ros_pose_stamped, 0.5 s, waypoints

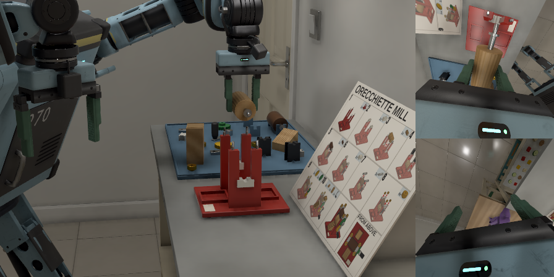R 383 -401 254, 0 -1 -100, 48 88 0, 110. L 554 72 215, 0 1 -100, -90 -44 0, 46. Base. Camera 907 -1251 543, -30 91 -28, 95 31 -1
right_pose: {position: {x: 0.3830, y: -0.4009, z: 0.2536}, orientation: {x: 0.246, y: 0.969, z: -0.003, w: 0.000}}
right_gripper: {position: 0.1100}
left_pose: {position: {x: 0.5539, y: 0.0722, z: 0.2151}, orientation: {x: -0.847, y: 0.531, z: 0.003, w: 0.002}}
left_gripper: {position: 0.0461}
base: {forward: 0.0000, left: 0.0000, turn_left: 0.000}

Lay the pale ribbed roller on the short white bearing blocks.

right_pose: {position: {x: 0.3829, y: -0.4009, z: 0.2534}, orientation: {x: 0.245, y: 0.969, z: -0.002, w: 0.000}}
left_pose: {position: {x: 0.5626, y: 0.0291, z: 0.1800}, orientation: {x: -0.848, y: 0.530, z: 0.001, w: 0.002}}
left_gripper: {position: 0.0361}
base: {forward: -0.0001, left: 0.0000, turn_left: 0.000}
